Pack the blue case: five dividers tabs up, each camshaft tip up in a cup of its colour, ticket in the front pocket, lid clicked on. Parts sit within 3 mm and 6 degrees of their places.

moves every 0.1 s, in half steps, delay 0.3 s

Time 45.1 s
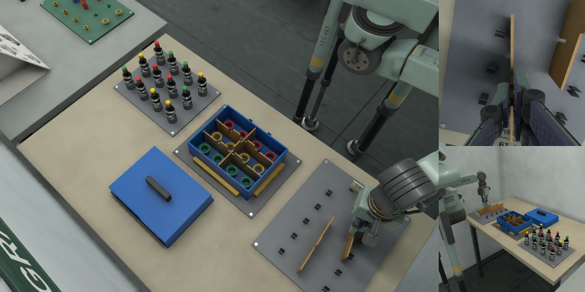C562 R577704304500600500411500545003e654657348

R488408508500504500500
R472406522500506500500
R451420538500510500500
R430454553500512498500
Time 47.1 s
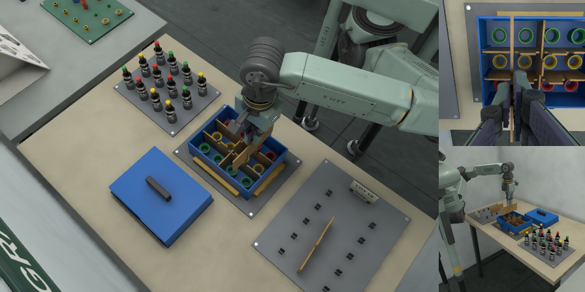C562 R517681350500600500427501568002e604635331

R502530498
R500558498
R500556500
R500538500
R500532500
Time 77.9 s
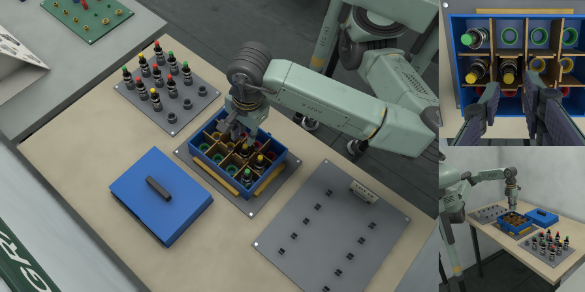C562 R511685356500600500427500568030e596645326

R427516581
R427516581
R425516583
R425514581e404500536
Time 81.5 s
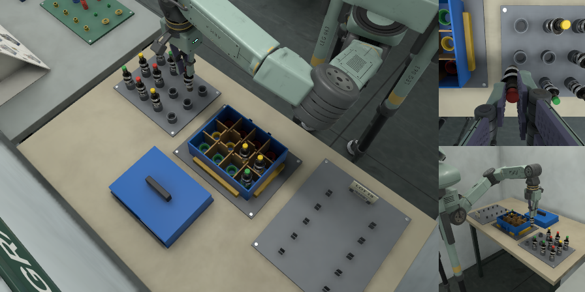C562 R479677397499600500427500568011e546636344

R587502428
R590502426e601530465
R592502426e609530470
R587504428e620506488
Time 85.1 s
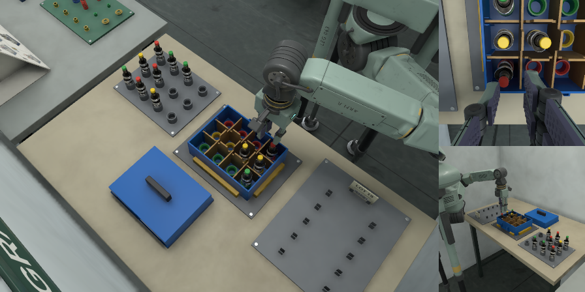C562 R527687357499600500427500568029e612648327

R403500554
R403500554e389484518
R401500554e390488524
R402502552e394496528
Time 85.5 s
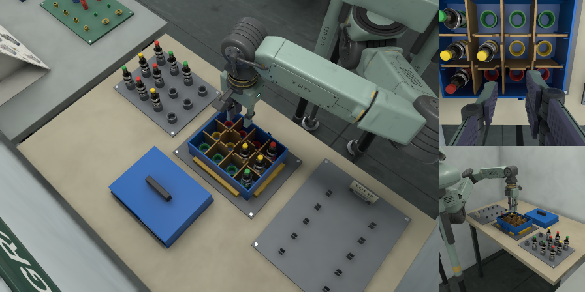C562 R508684368501600500427500568030e590639328

R401502554e385520529
R403502554e389526534
R401506554e397514545
R401510554e403506554
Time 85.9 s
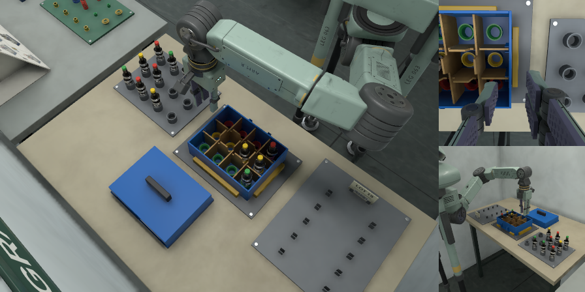C562 R487684379501600500427500568030e567636334

R404520553e411512556
R408534551
R420538543
R435534536
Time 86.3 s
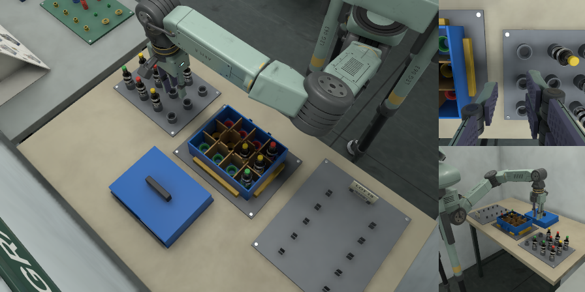C562 R469685390501600500427500568030e545640343

R460522522
R483512507
hold
hold
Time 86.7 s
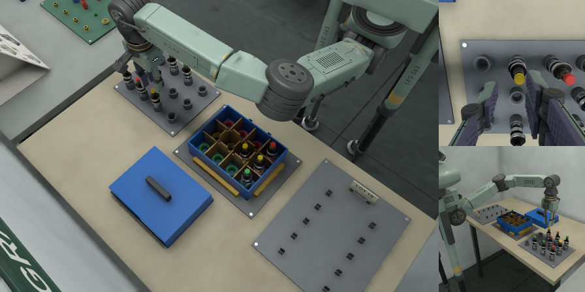C562 R451692400501600500427500568030e530643354

hold
R500516500500500500496
R500532500
R498538500
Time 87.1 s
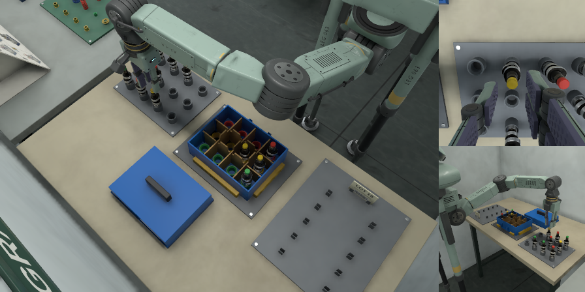C562 R450693400500600500427500568030e528644356

R500530498500500500474
R500518500
R500508500
hold
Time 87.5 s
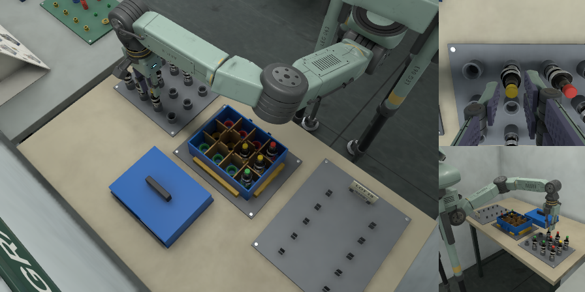C562 R450699400500600500427500568025e528647355

hold
R500484500
R500462500
R505426497
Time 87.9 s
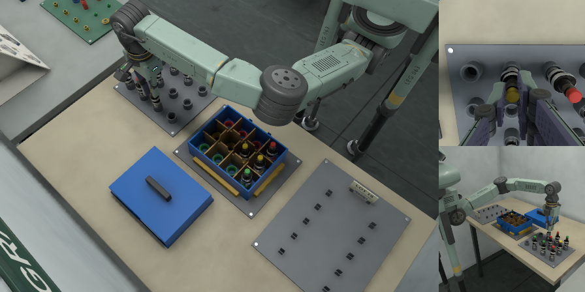C562 R450700400500600500427500568011e528648354

R514402490
R537400474
R560420458
R579452444
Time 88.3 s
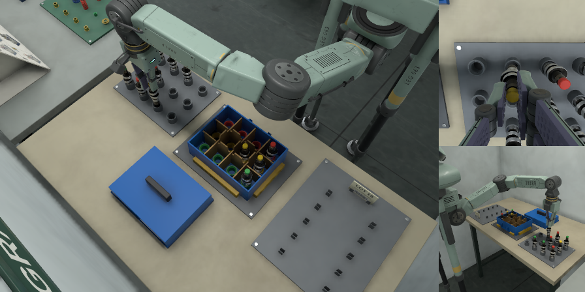C562 R451689400500600500427500568011e528644355

R592480439e582492437
R596496435e588504434
R599500432
R597500433
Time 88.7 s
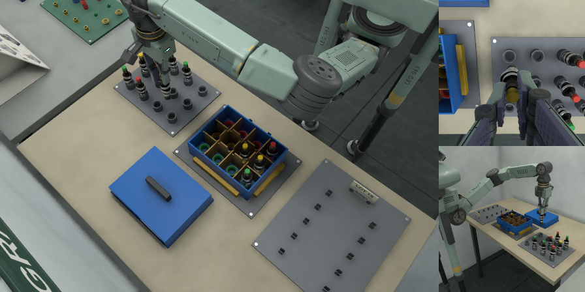C562 R464675390499600500427499568011e539635349

R599502432
R597506433
R592512435
R574522450e578530473
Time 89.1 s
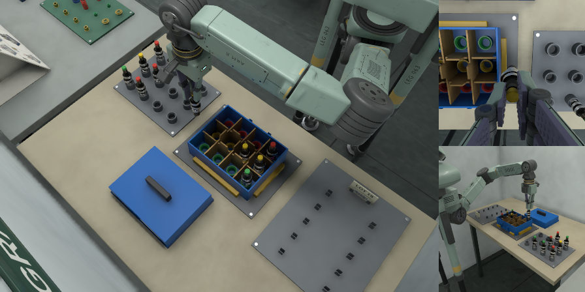C562 R484675376499600500427499568011e560636336

R550532466
R525524482
hold
hold
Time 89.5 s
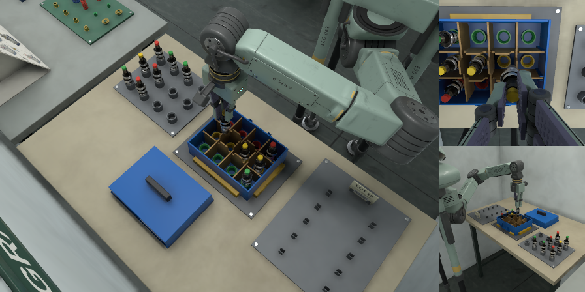C562 R502678364499600500427499568011e580640329

hold
R500530500
R500556500
R500568500
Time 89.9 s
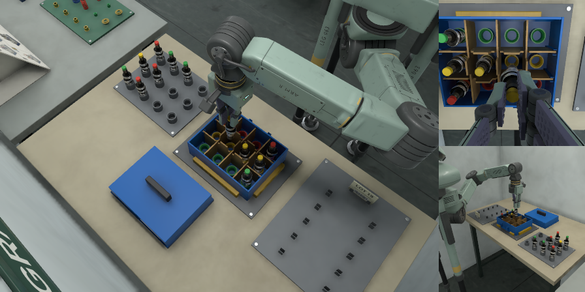C562 R504680363500600500427500568011e583643327

R500560500
R500552500
R500540500
R500526500
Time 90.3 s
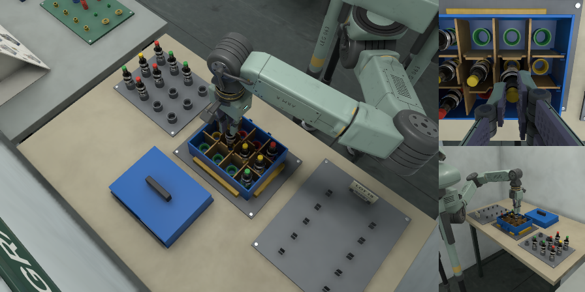C562 R504691363500600500427500568011e584647326

R502516500
hold
hold
hold
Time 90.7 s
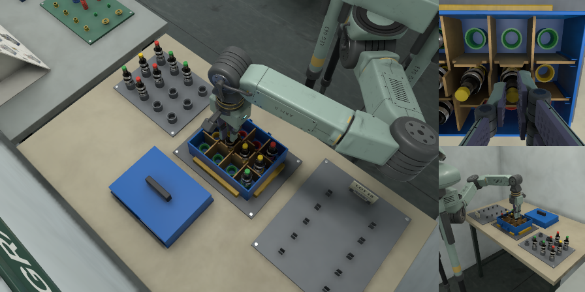C562 R504699363500600500427500568011e584651325

R498502500500500500511
hold
hold
hold
hold
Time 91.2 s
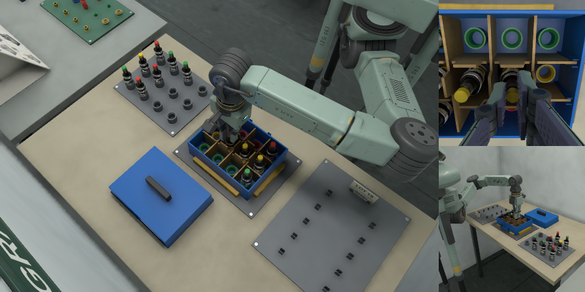C562 R504699363500600500427500568012e585651324

hold
R500486500
R502464500
R496442511500500500509
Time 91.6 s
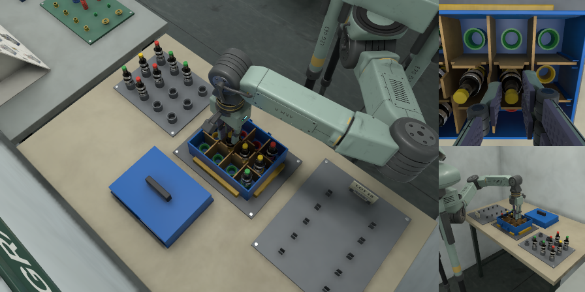C562 R503699363500600500427500568022e585651324

R485428530e469464515
R470438554e448462519
R458464578e427468524
R451488595
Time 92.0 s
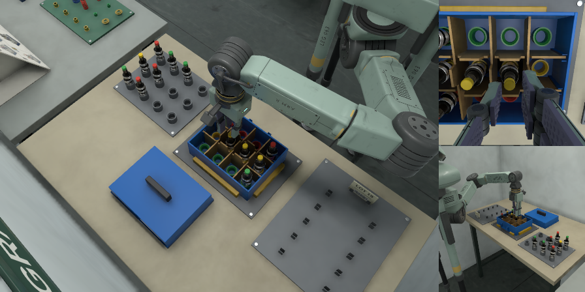C562 R503691364500600500427499568024e584648325

R448498601
R449500599
R449500597500500500500
R449504597e411492548
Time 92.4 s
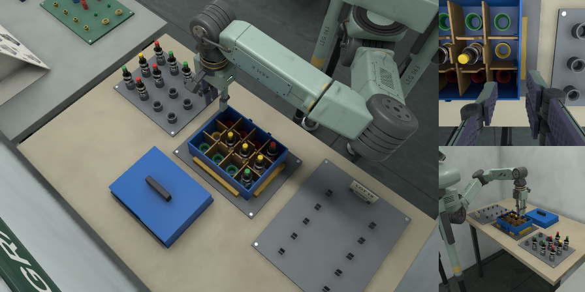C562 R494684381500600500427500568031e570641331

R449510597e403520546
R452522593e409528547
R451534595e416522553
R458536582e432512551
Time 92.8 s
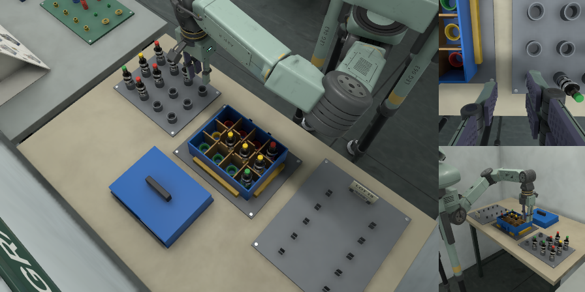C562 R484684402501600500427501568031e551636340

R467532563e450510542
R479520537e471508526
R491510517
hold
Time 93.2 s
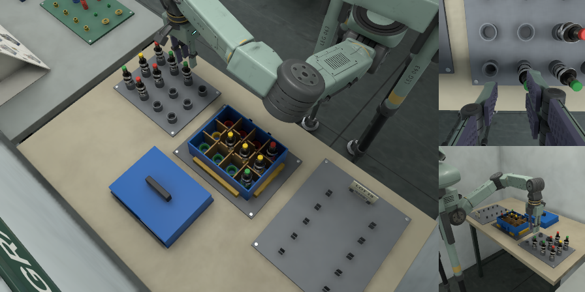C562 R474691421501600500427501568031e533641352

hold
hold
R500516500500500500495
R500530502
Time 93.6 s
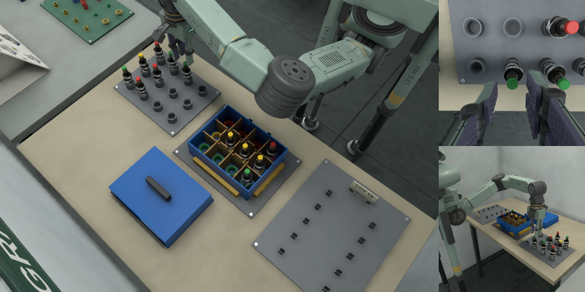C562 R472693424500600500427500568031e530642355

R500536502
R500532500500500500473
R500518498
R500508500
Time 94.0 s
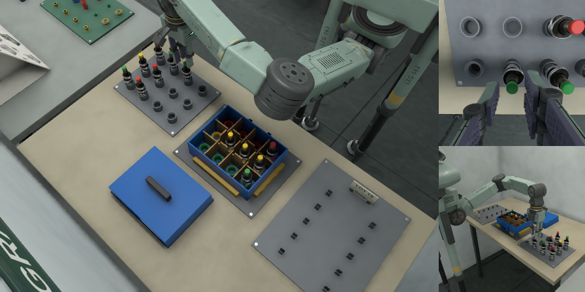C562 R472697424500600500427500568026e529643355

R500502500
hold
hold
R500486500
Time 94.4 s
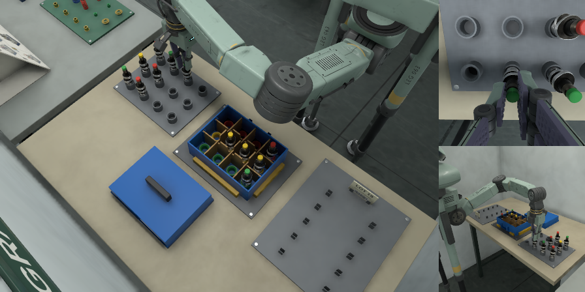C562 R472700424500600500427500568012e529645354

R500466500
R501432494
R507408485
R520414455
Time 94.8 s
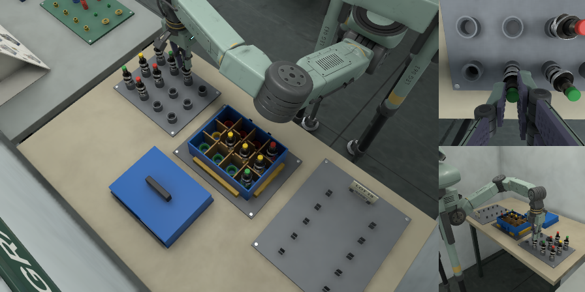C562 R472698424500600500427500568011e529644354

R531432426
R536446409e564494448
R538452407
R541462404
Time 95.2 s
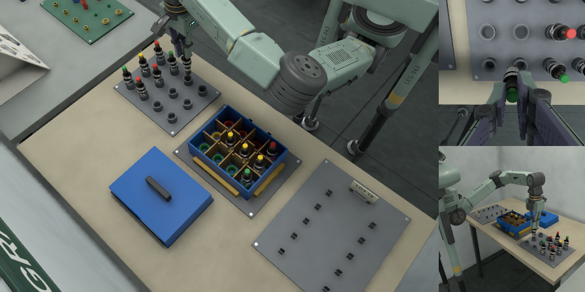C562 R475682417500600500427500568011e534637353

R542472398
R542486398
R542496398
R544500396
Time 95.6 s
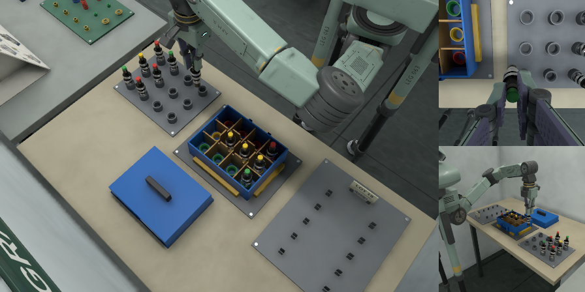C562 R483672397500600500427500568011e548636343

R542500396e571528463
R543500394e578512473
R542504396e584498482
R541518404e576508483
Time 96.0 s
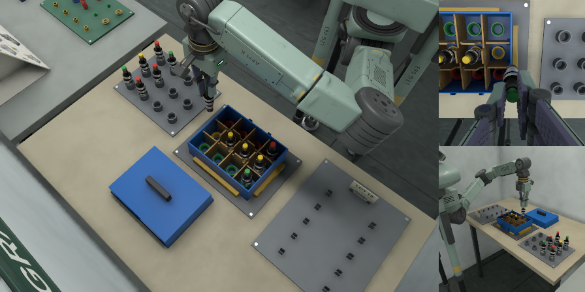C562 R492671375500600500427500568011e564639333

R538534411e566524481
R529540428e558508492
R521536449e547498498
R510522477e524496500
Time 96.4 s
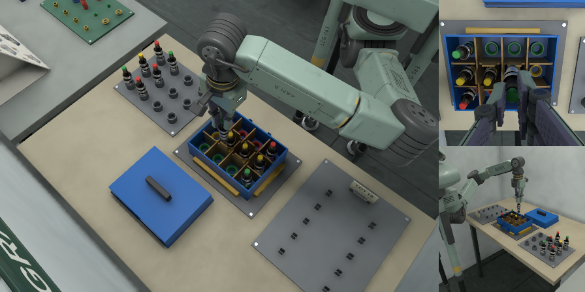C562 R501674354500600500427500568011e580642328

R503508494
hold
hold
hold
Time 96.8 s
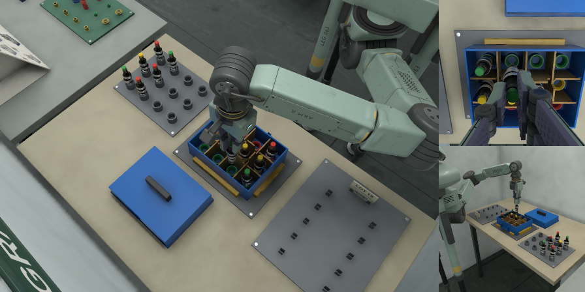C562 R504680345500600500427500568011e589643327

R500526500
R500554500
R500566500
R500558500
R500550500
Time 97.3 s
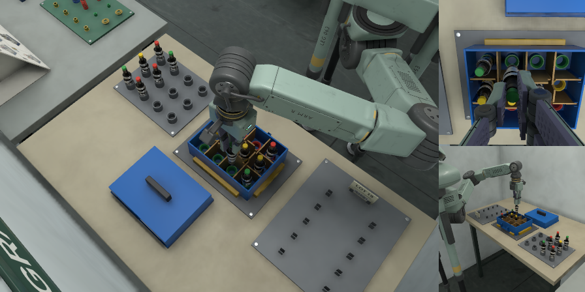C562 R504682345500600500427500568011e590644326

R500540500
R500528500
R500516500
R500506500
